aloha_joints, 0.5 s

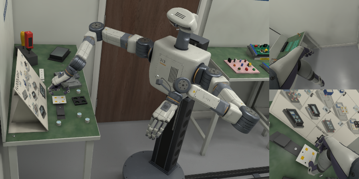R joints 82 84 -97 113 47 -64 77, 498 -468 54, -1 1 -100, 83 -56 -1, 37, tips 15 11 113, 15 83 114, 6 43 74, -10 40 66, -21 40 59. L joints 89 57 -69 120 67 -90 59, 524 218 246, 0 0 -100, -100 0 0, 96, tips 15 12 123, 21 -106 124, 4 -106 125, -13 -107 122, -28 -104 102. Torso joints 685. Base. Camera 1523 749 1130, -70 -48 -53, -63 76 14
[1.554, 0.989, -1.201, 2.094, 1.170, -1.572, 1.038, 1.00, 0.015, 0.012, 0.123, 0.021, -0.106, 0.124, 0.004, -0.106, 0.125, -0.013, -0.107, 0.122, -0.028, -0.104, 0.102, 1.434, 1.462, -1.691, 1.970, 0.821, -1.120, 1.343, 0.38, 0.015, 0.011, 0.113, 0.015, 0.083, 0.114, 0.006, 0.043, 0.074, -0.010, 0.040, 0.066, -0.021, 0.040, 0.059, 0.685, 0.000, 0.000, 0.000]

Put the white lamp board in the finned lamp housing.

[1.553, 0.989, -1.201, 2.093, 1.170, -1.572, 1.038, 1.00, 0.015, 0.012, 0.123, 0.021, -0.106, 0.124, 0.004, -0.106, 0.125, -0.013, -0.107, 0.122, -0.028, -0.104, 0.102, 1.378, 1.439, -1.717, 1.946, 0.762, -1.068, 1.400, 0.44, 0.015, 0.008, 0.118, 0.015, 0.086, 0.119, 0.006, 0.043, 0.074, -0.010, 0.040, 0.066, -0.022, 0.039, 0.058, 0.685, 0.000, 0.000, 0.000]
